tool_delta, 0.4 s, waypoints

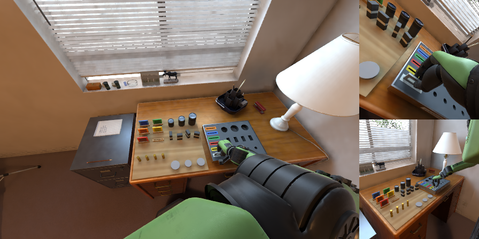R 249 735 322, 6 100 2, -15 -1 99, 5, tips 15 36 124, 23 56 126, 7 56 126, -10 43 56. Base. Head -28 52. Camera 812, 0 79 62, 100 0 0

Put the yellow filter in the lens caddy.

R537526456492505499511t500495500i500507500m500507500r500497508 B500500500 E501500
